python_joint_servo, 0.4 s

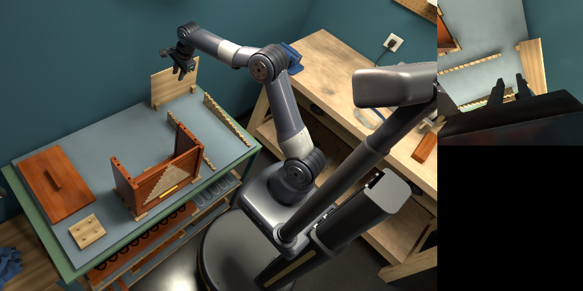R joints -7 50 49 -1 70 -84, 686 73 309, 19 1 -98, 98 2 19, 28. Torso joints 580. Base. Camera -63 687 1146, 36 -49 -79, -65 -74 17
arm.servo_j([-0.120, 0.874, 0.857, -0.014, 1.219, -1.465])
arm.gripper.move(0.028)
torso.move(0.580)
base.move(0.000, 0.000, 0.000)

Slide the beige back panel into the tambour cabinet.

arm.servo_j([-0.015, 1.119, 0.452, 0.001, 1.332, -1.567])
